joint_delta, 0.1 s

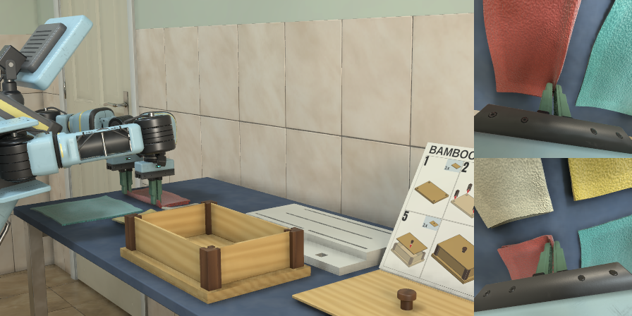R joints 131 20 -99 90 -83 84 -22, 541 -65 25, 0 -1 -100, -100 -1 0, 4. L joints 123 31 -89 97 89 -91 -25, 540 134 23, 1 0 -100, -100 0 -1, 5. Torso joints 297. Base. Camera -416 -1901 503, 56 81 -17, 82 -57 -2

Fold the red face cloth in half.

R499500499500499499500520 L500500500500500500500522 B500500500
